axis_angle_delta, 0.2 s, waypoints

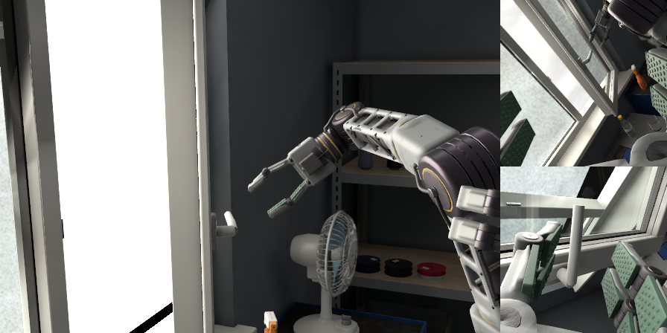R 325 -661 1561, 77 -22 -60, -53 32 -79, 53. L 354 20 1683, 1 -100 -7, -95 1 -31, 112. Camera 799 482 1856, -35 -92 -18, -93 36 -2

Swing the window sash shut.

right position: 3.2 -0.9 -1.9; rotation: -0.80 -0.16 0.59 6.3; gripper: 5.0
left position: 0.1 0.0 0.0; rotation: -0.50 -0.80 -0.33 0.1
